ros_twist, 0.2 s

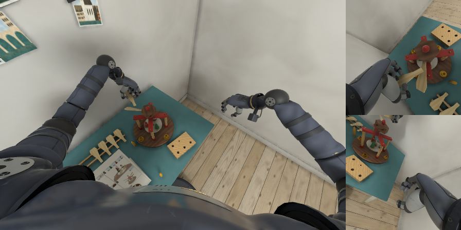R 520 -219 264, 5 -3 -100, 58 81 1, 30, tips 15 25 124, 24 69 125, 7 70 126, -9 40 65, -21 39 60. L 539 318 255, -29 20 -94, -63 70 34, 14, tips 17 -25 106, 17 -66 108, 6 -43 71, -10 -40 63, -22 -39 57. Base. Camera 118 11 817, 52 8 -85, 15 -99 0

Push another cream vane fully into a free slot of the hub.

right_twist: {linear: {x: 0.000, y: 0.000, z: 0.000}, angular: {x: 0.00, y: 0.00, z: 0.00}}
right_gripper: {position: 0.030}
right_thumb: {thumb_x: 0.000, thumb_y: 0.000, thumb_z: 0.000}
right_index: {index_x: 0.000, index_y: 0.000, index_z: 0.000}
right_middle: {middle_x: 0.000, middle_y: 0.000, middle_z: 0.000}
right_ring: {ring_x: 0.000, ring_y: 0.000, ring_z: 0.000}
right_little: {little_x: 0.000, little_y: 0.000, little_z: 0.000}
left_twist: {linear: {x: 0.159, y: -0.122, z: -0.062}, angular: {x: 0.37, y: 0.23, z: -0.33}}
left_gripper: {position: 0.011}
left_thumb: {thumb_x: 0.000, thumb_y: 0.000, thumb_z: 0.000}
left_index: {index_x: 0.000, index_y: 0.000, index_z: 0.000}
left_middle: {middle_x: 0.000, middle_y: 0.000, middle_z: 0.000}
left_ring: {ring_x: 0.000, ring_y: 0.000, ring_z: 0.000}
left_little: {little_x: 0.000, little_y: 0.000, little_z: 0.000}
cmd_vel: {linear: {x: 0.000, y: 0.000}, angular: {z: 0.00}}
